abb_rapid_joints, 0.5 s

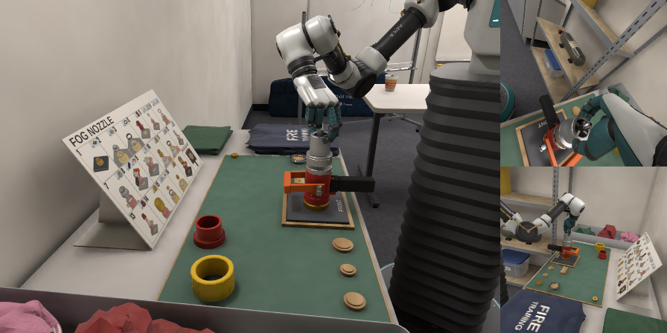R joints 29 29 96 63 -102 -48, 495 -297 222, 0 0 -100, 43 90 0, 40, tips 14 19 124, 24 73 125, 6 74 125, -10 40 63, -21 40 56. Torso joints 447. Base. Camera 1201 31 490, -72 -55 -42, -60 80 -2
MoveAbsJ [28.6,29.2,96.1,63.2,-101.9,-48.0], vmax, fine, tool0;
g_MoveTo 39.7;
Set_thumb [14.4,18.8,124.1];
Set_index [23.7,73.1,125.1];
Set_middle [5.7,73.8,124.6];
Set_ring [-9.9,40.4,62.8];
Set_little [-20.9,39.6,56.1];
Set_torso [446.9];
Set_base [0.0,0.0,0.0];

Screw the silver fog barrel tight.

MoveAbsJ [17.7,17.3,112.8,18.0,-92.4,3.8], vmax, fine, tool0;
g_MoveTo 25.0;
Set_thumb [18.3,47.6,116.3];
Set_index [21.8,58.8,122.3];
Set_middle [6.1,60.5,120.9];
Set_ring [-9.9,41.3,57.4];
Set_little [-21.2,40.6,52.7];
Set_base [0.1,-0.1,0.0];
